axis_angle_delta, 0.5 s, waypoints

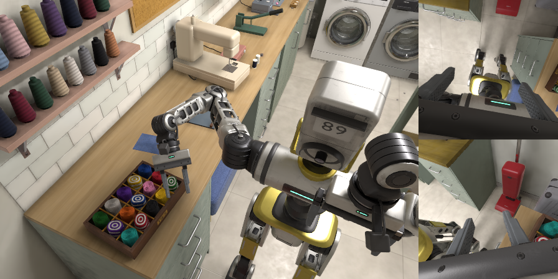R 216 -338 255, 52 52 -67, 70 -71 0, 49. L 267 83 482, 0 0 -100, 0 -100 0, 110. Base. Camera 619 -16 993, -62 -33 -71, -48 88 1

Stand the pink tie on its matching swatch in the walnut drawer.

done
